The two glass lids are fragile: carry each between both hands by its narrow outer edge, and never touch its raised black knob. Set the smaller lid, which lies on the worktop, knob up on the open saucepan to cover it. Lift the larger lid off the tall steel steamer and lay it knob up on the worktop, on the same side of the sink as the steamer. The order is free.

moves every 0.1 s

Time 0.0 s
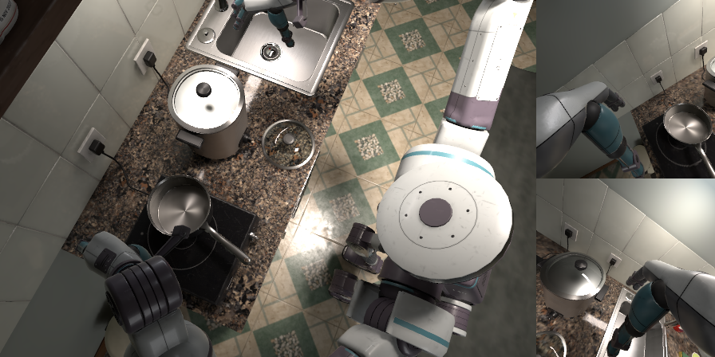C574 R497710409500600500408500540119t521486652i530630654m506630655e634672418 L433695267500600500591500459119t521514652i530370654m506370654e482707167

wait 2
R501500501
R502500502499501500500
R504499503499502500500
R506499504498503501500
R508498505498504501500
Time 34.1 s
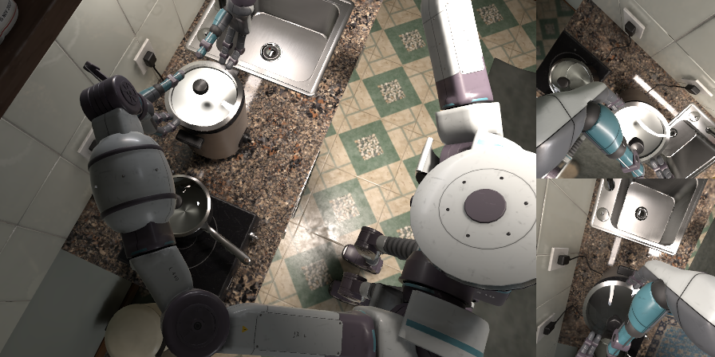C574 R465720397446551433532586540119t521486652i530630654m506631654e599683436 L441722368554551567532414540119t521514652i530372654m506369655e466686238

R515488499499498501500m500489501e514498502 L521489501501498499500m500509501
R530487499499496501500e526501505 L538487500501496500500
R543490499498495501500e535508508 L553490499501494500500
R550494499498494501500m500489501e541512509 L561494499501494499500m500510501e504487478
R550497499498494501500m500488502e541516509 L562497499501494498500e505487481
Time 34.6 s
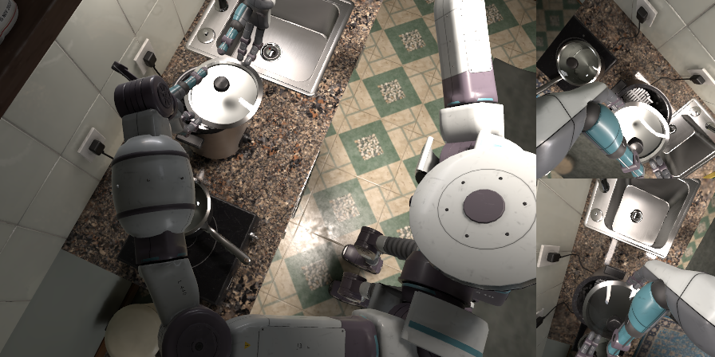C574 R481716398450551430529586542119t521486652i530630654m506631654e612685439 L459718367548551571530414542119t521514652i530372654m506368654e467680230

R549499499499493500500e539524509 L560499500501494498500e505486485
R548500499498493500500 L559500499501494499500m499512502e506486488
R548500499498493501500 L559500499501494499500m499513502e506486492
R549501499498493501500m500487501 L561501499501495498500e506487495
R548507499498493501500 L560507499502495498500m500514502e506487498
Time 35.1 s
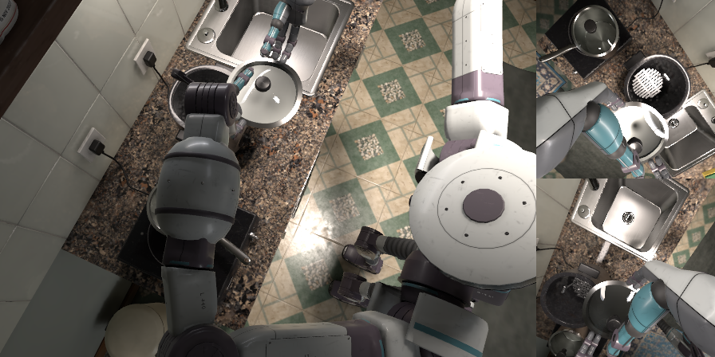C574 R506717399458552425524586545119t521486652i530630654m506632654e632696442 L487718366540552576525414545119t521514652i530372654m505367654e471672224

R544518498498494500500e536532502 L555519500502495498500
R533532498498495500500m500487501e532532501 L542533501502496498500m500515502
R521545498e527529500 L528545502501497498500
R509553498m500486502e521521499 L514553502m501516502e494513507
R503556497e515517499 L506555502e496508507
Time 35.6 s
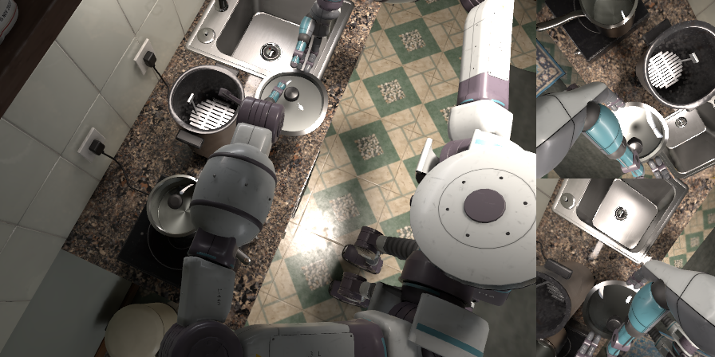C574 R521731399463552423522585547119t521486652i530630654m505632654e646709442 L505732365536552578522414547119t521514652i530372654m505368654e471671226

R500557496m500485502e511514499 L502557502e498504509
R500556496498500501500 L502556502m500516501e500500512
R500556497 L502557502e502497517
R499556497m501484502 L502556503m500517502e503494520
R499552496 L501550503e504494522
